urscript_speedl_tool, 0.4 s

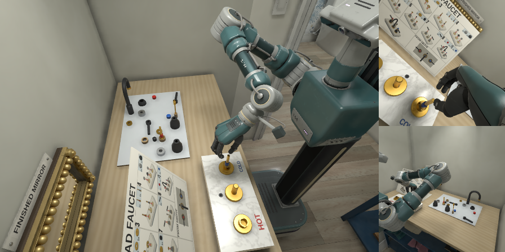R 113 552 382, -2 100 0, -96 -2 -29, 20, tips 15 29 124, 24 65 125, 6 64 125, -10 40 66, -21 39 60. Base. Camera 717, -2 74 68, 100 2 0

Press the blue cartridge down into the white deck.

speedl(in_tool([0.002, 0.002, 0.027, 0.00, 0.00, 0.00]), a=5)
rq_move(203)
set_thumb([0.000, 0.000, 0.000])
set_index([0.000, 0.000, 0.000])
set_middle([0.000, 0.000, 0.000])
set_ring([0.000, 0.000, 0.000])
set_little([0.000, 0.000, 0.000])
set_base([0.000, 0.000, 0.000])
